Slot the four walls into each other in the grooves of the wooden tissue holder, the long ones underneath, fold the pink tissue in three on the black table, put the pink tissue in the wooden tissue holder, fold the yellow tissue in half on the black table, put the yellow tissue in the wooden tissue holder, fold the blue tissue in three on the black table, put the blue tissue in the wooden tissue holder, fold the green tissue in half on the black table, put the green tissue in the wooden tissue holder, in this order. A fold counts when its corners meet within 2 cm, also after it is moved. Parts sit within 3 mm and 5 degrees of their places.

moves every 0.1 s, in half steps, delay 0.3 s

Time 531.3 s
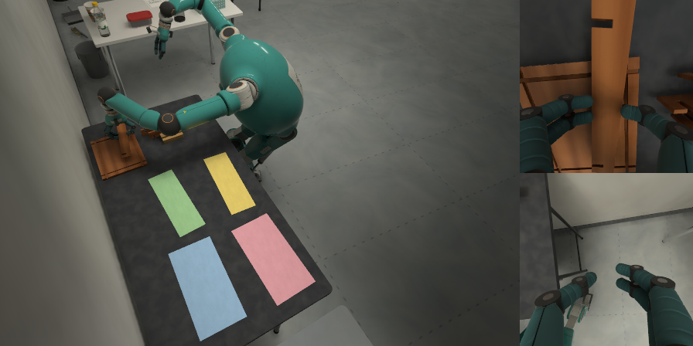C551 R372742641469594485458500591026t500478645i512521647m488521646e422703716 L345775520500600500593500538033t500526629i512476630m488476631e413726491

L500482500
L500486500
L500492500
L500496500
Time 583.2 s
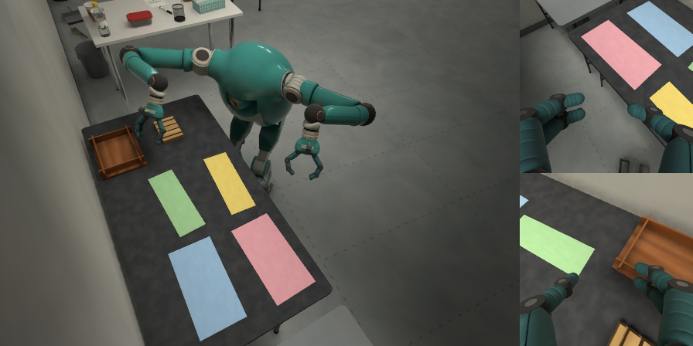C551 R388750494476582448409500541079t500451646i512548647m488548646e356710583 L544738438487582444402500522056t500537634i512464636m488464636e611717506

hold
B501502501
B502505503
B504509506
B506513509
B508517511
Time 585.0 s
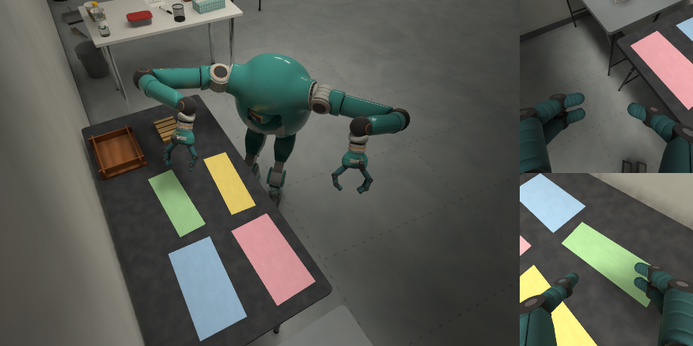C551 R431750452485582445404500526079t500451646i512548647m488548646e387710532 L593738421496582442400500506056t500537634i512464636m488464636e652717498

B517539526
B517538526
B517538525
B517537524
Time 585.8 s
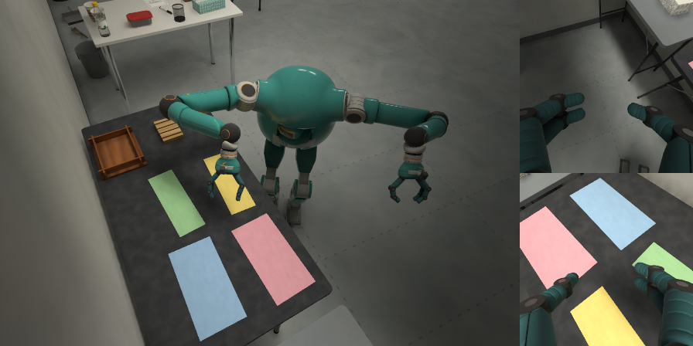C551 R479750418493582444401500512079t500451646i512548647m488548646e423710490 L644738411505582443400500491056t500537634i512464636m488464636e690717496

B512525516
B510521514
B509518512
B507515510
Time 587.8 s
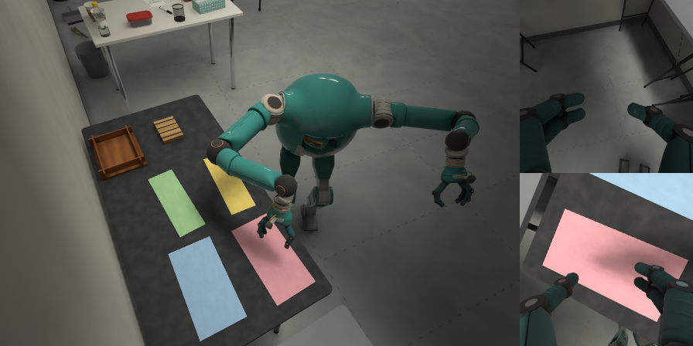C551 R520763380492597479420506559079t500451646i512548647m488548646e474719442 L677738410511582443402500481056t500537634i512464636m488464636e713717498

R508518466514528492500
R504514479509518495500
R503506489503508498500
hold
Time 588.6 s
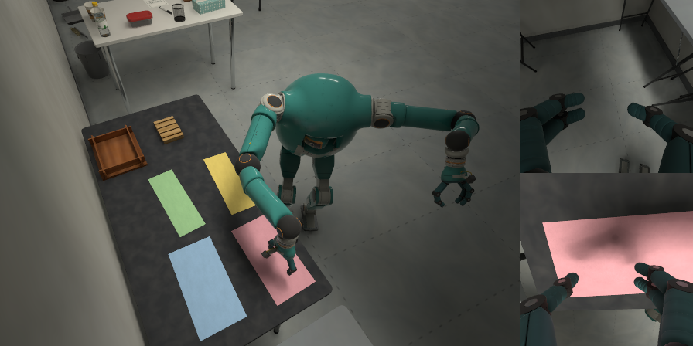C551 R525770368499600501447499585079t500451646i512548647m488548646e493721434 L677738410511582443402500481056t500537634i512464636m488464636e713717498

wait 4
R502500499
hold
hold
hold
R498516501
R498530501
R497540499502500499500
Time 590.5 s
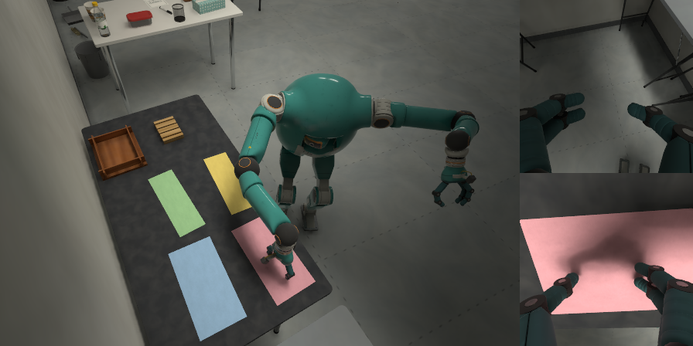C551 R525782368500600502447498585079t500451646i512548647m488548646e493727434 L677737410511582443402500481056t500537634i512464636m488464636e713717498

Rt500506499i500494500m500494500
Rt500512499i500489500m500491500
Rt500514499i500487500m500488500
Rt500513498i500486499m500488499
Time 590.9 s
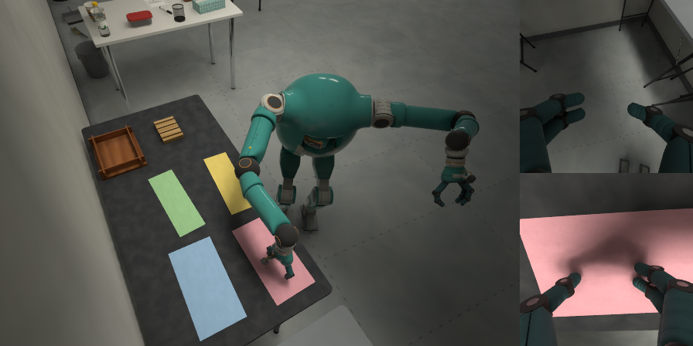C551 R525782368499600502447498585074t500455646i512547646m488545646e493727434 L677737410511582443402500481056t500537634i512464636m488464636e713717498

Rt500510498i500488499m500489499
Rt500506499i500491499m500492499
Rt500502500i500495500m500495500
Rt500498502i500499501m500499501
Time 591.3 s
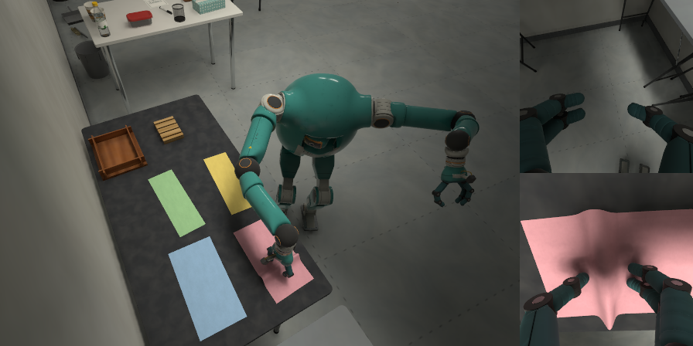C551 R525783368499600502447498585046t500470644i512534646m488533646e493727434 L677738410511582443402500481056t500537634i512464636m488464636e713717498

Rt500495502i500502501m500502501
Rt500494502i500503501m500504501
Rt500497501i500501501m500502501
Rt500497501i500501501m500502501
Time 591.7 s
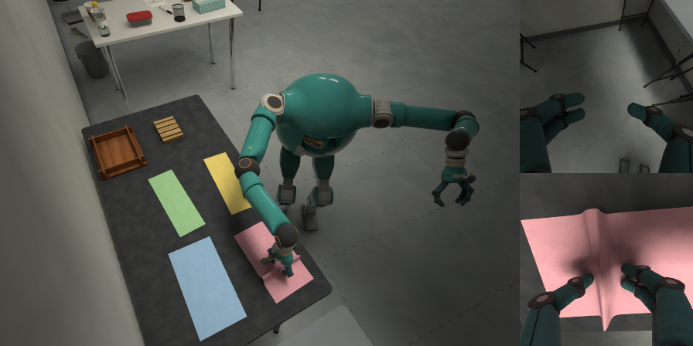C551 R525783368499600502447498585038t500473644i512529645m488528646e493727434 L677737410511582443402500481056t500537634i512464636m488464636e713717498

Rt500501501i500498501m500499501
Rt500505499i500497500m500497500
Rt500511498i500493499m500493499
Rt500515496i500490498m500489498
Rt500512497i500490498m500490498
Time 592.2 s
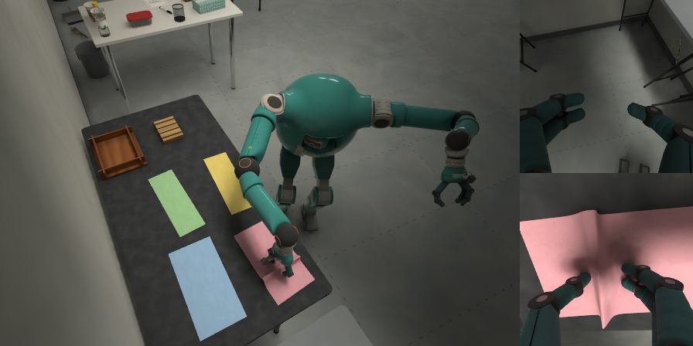C551 R525782368499600502447498584041t500470646i512529646m488529647e493727434 L677737410510582443402500481056t500537634i512464636m488464636e713717498

Rt500509497i500491498m500491498
Rt500506499i500493499m500493499
hold
Rt500503500i500496500m500496500
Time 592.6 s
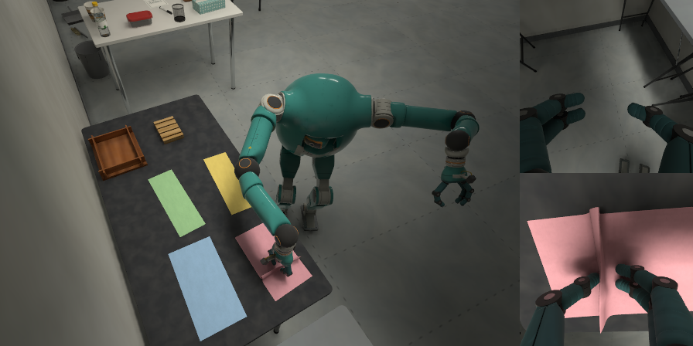C551 R525783368499600502447498585016t500485642i512518644m488518644e493727434 L677738410511582443402500481056t500537634i512464636m488464636e713717498

R500498500t500504500i500496500m500496500
R500496500t500504500i500496500m500496500
R500494500t500504499i500496499m500496499
R500494500t500504499i500496499m500496499
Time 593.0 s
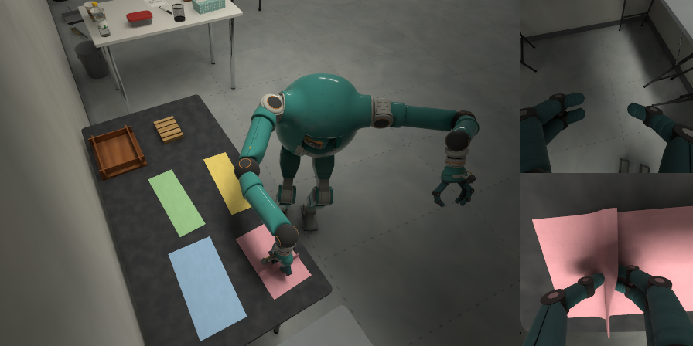C551 R525783368499600502447498585006t500490642i512513644m488512644e492727434 L677738410511582443402500481056t500537634i512464636m488464636e713717498

R500496500t500504499i500496499m500496499
hold
R500498500t500503500i500497500m500497500
R498496501i500497500
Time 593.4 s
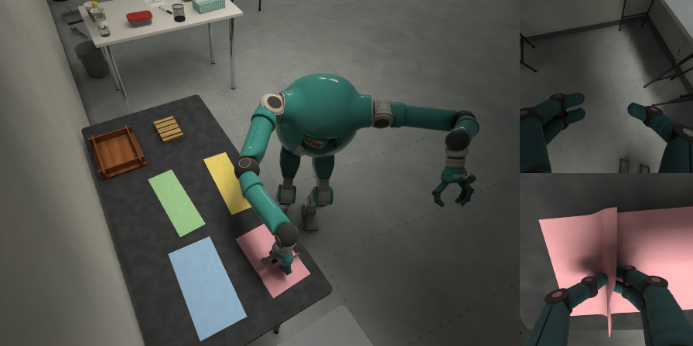C551 R525782368500600502447498585000t500494641i512508643m488508643e492726434 L677737410511582443402500481056t500537634i512464636m488464636e713717498

R498482504t500503499m500496499
R497464506499500498500t500504498i500496499
R495452507497500499500t500505498m500495499
R494450513496500498500i500496499
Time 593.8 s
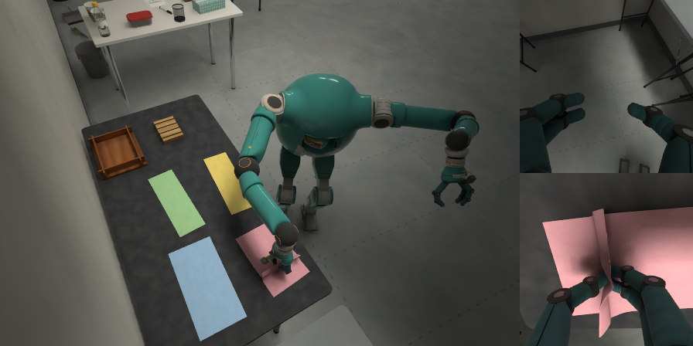C551 R525780369499600502447498585000t500495642i512507644m488507644e492726434 L677738410511582443402500481056t500537634i512464636m488464636e713717498

R487454521492500493500
R480460530485500490500i500495499m500495498
R475466537481500488500t500506498
R474468540480500486500
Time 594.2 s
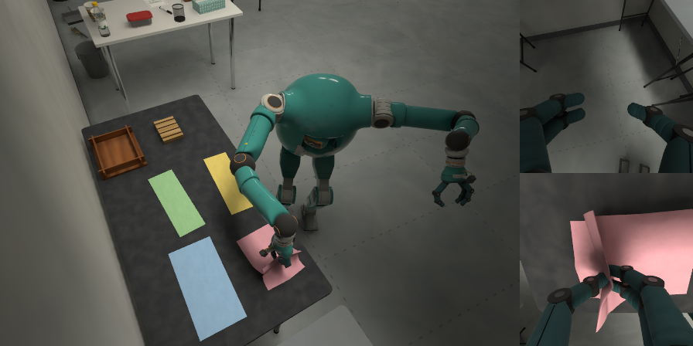C551 R523770371502600498447503585000t500495642i512507644m488507645e485722437 L677738410510582443402500481056t500537634i512464636m488464636e713717498

R477474536481500488500i500495498m500494498
R481480531483500491500t500506497
R490488519492500493500i500494498
Rt500507497
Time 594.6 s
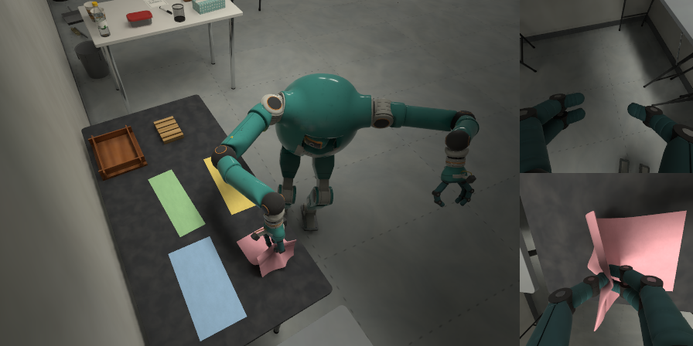C551 R518763378511598483448520583000t500495643i512507645m488507645e467722446 L677737410510582443402500481056t500537634i512464636m488464636e713718498

hold
hold
Rm500493497
hold
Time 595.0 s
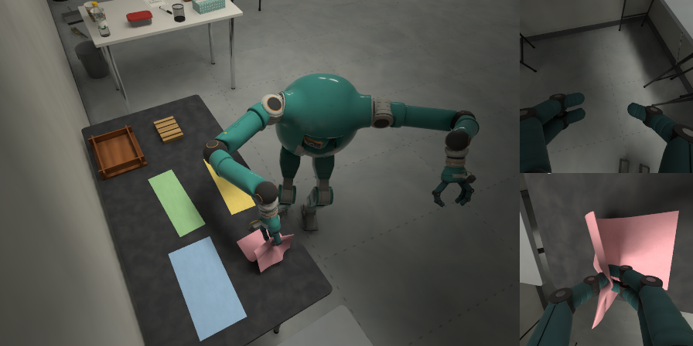C551 R517761381514597479449525582000t500495643i512506645m488507645e463722450 L677738410510582443402500481056t500537634i512464636m488464636e713717498

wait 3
R492506509491498496500
R482512522483498491500
R470516536475498484500
R466522542469496481500
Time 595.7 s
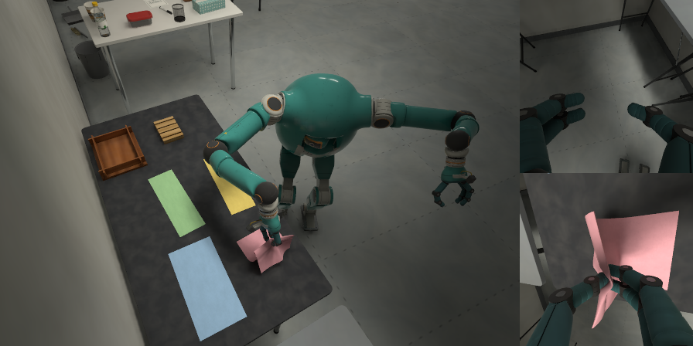C551 R517762381514597479449525582000t500495643i512507645m488507645e461722451 L677738410511582443402500481056t500537634i512464636m488464636e713717498

R466530545469496481500
R468536546471498482500
R471542542474500483500
R475544537475500484500
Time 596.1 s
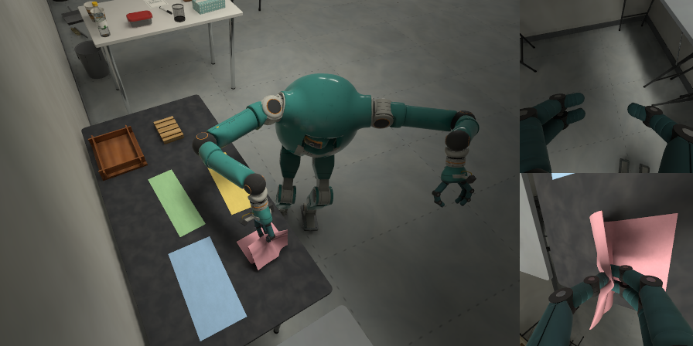C551 R511766388525588461451547574000t500495643i512507645m488507645e446723470 L677737410510582443402500481056t500537634i512464636m488464636e713718498

R478544531479498487500
R483540523484498488500
R491524512
R498508504496500498500
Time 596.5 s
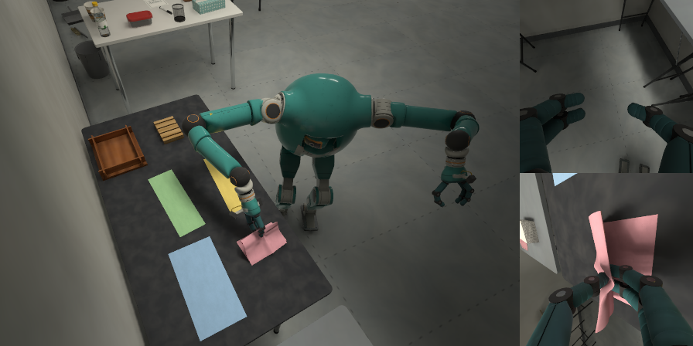C551 R505774397535576445457565563000t500495643i512507645m488507645e437718487 L677737410510582443402500481056t500537634i512464636m488464636e713718498

hold
hold
hold
R500502500
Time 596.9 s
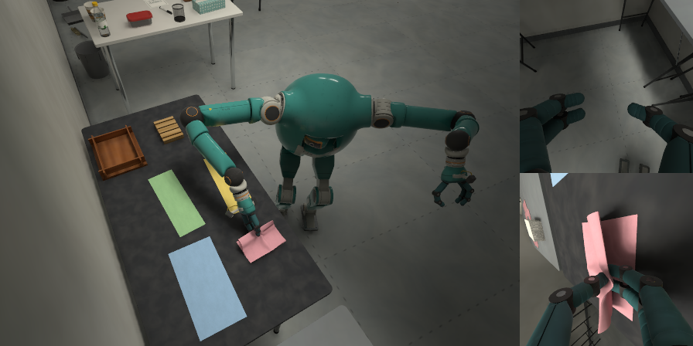C551 R504778399539571441460570559000t500495643i512507645m488507645e437716490 L677738410510582443402500481056t500537634i512464636m488464636e713717498

hold
hold
hold
Rt500505498i500495498m500495498
Rt500496501i500503500m500502500
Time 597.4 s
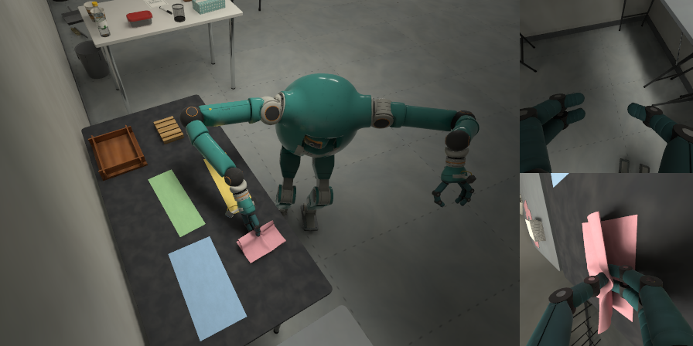C551 R504779399539571441460570559000t500495643i512507645m488507645e437716490 L677738410511582443402500481056t500537634i512464636m488464636e713717498

Rt500487502i500511501m500511501
Rt500484502i500513501m500513501
Rt500487502i500511501m500512501
Rm500506501
hold
R498498501t500496500i500504500m500504500
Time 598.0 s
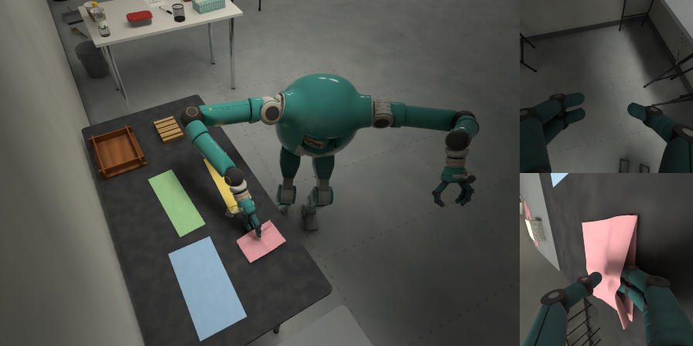C551 R504779399539571441460570559020t500481645i512518646m488518646e437716490 L677738410511582443402500481056t500537634i512464636m488464636e713717498

R493490511t500495500i500505500m500505500
R486480524502500499500t500496500i500504500m500504500
R484472532504500502500t500490500i500510500m500510500
R485468529507500505500t500483500i500517500m500517500
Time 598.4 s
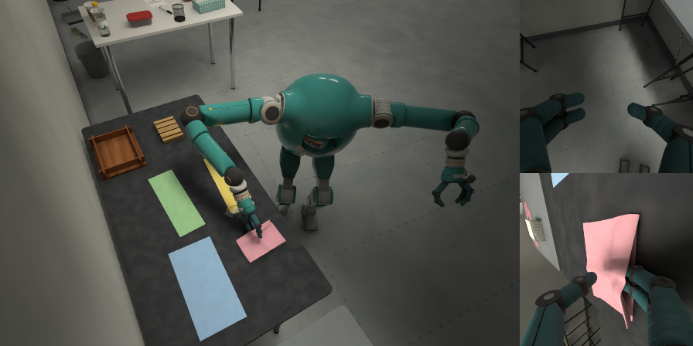C551 R503778400539571441460570559029t500476646i512522646m488522647e436715491 L677738410511582443402500481056t500537634i512464636m488464636e713717498

R494464510518500511500t500476500i500524500m500524500
R507462492529502515500t500481500i500520500m500520500
R516460479539508519500i500512500e515556418
R519462477543518519500
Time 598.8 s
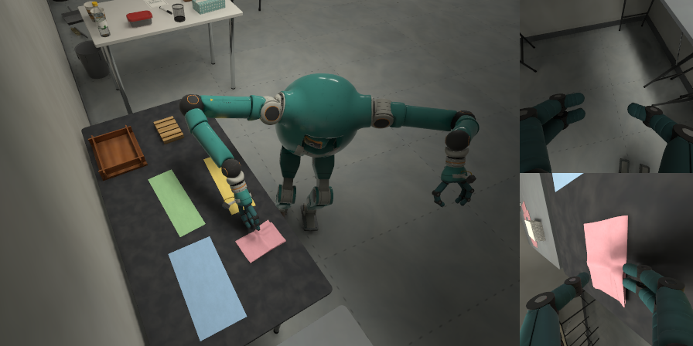C551 R500771405536576446458565563061t500460646i512538647m488538647e437706495 L677737410510582443402500481056t500537634i512464636m488464636e713717498

R519476480538536511500
R513496486529556502500
R509504488522566499500
R509506488521566497500
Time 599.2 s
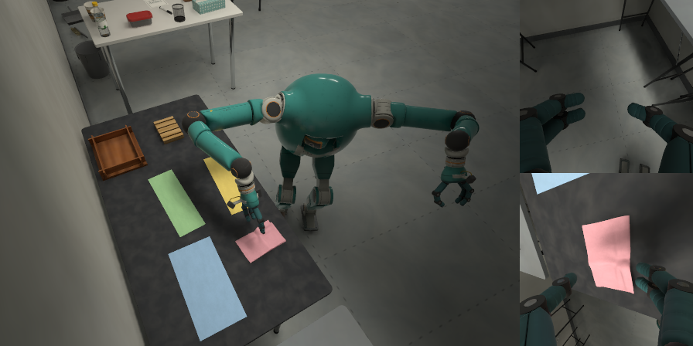C551 R503764401520592466462539584084t500449646i512550647m488550647e442717476 L677738410511582443402500481056t500537634i512464636m488464636e713717498

R511506487522566494500
R511506487522568494500e533502453
R511506487520568495500e536498454
R510506485520566495500e535502460
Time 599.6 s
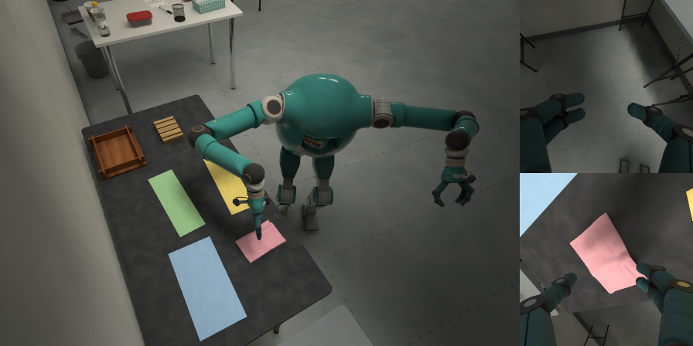C551 R505765398507597475508524597084t500449646i512550647m488551647e449721465 L677738410511582443402500481056t500537634i512464636m488464636e713717498

R510506485520566495500
R510506485520564495500
R509506488519556496500
R507502489514548497500
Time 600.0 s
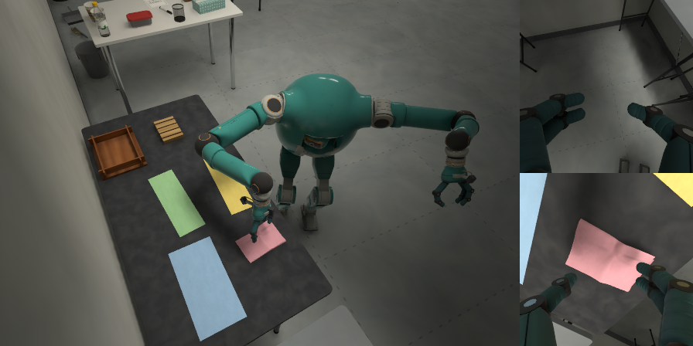C551 R507766396501599488554509584084t500449646i512550647m488551647e456722456 L677737410511582443402500481056t500537634i512464636m488464636e713717498

R503502494510534497500
R502502496506522499500
hold
R502500499502504499500
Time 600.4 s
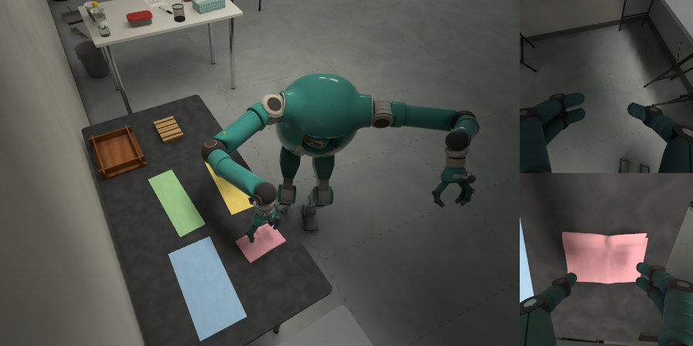C551 R509767394501600499580500560084t500449646i512550647m488551647e462723451 L677738410511582443402500481056t500537634i512464636m488464636e713717498

hold
R499500498500500500500
hold
R500500500
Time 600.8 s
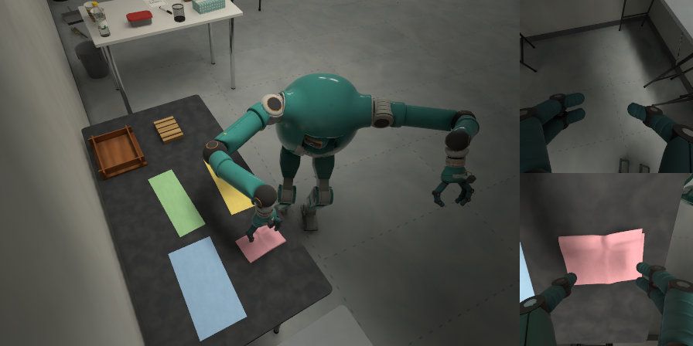C551 R509767394501600501583498556084t500449646i512550647m488551647e462723450 L677738410511582443402500481056t500537634i512464636m488464636e713717498

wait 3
R485514506500498500500
R469526515500496500500
R458536519498494501500
R458538519498494501500
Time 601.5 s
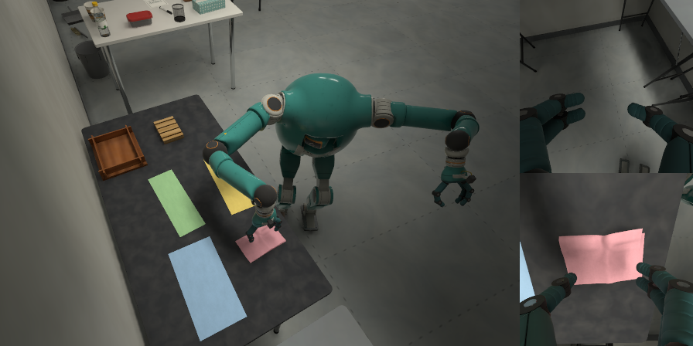C551 R508768394501600501583499556084t500449646i512550647m488551647e462723451 L677738410510582443402500481056t500537634i512464636m488464636e713717498

R470538512
R485536506
R496536500
R502532499
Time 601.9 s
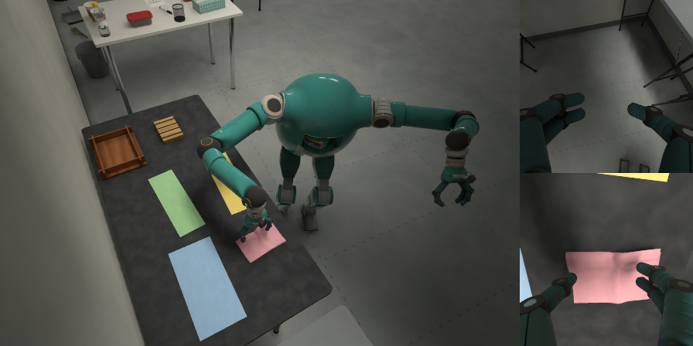C551 R500776398501600500581499559084t500449646i512550647m488551647e455725457 L677737410510582443402500481056t500537634i512464636m488464636e713717498

R511520496
R525506491500502500500
R542504485500504500500
R555504480500506500500i500501500
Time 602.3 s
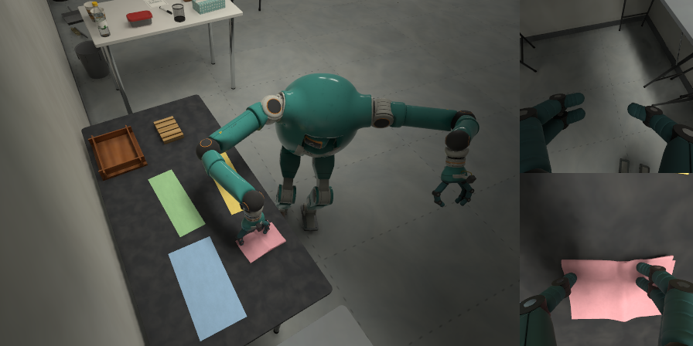C551 R500782398501600500581499559084t500449646i512550647m488550647e455728457 L677737410510582443402500481056t500537634i512464636m488464636e713717498

R564502475500506500500
R569502475500506500500
R570502474500508500500
R570502474500508500500i500501500
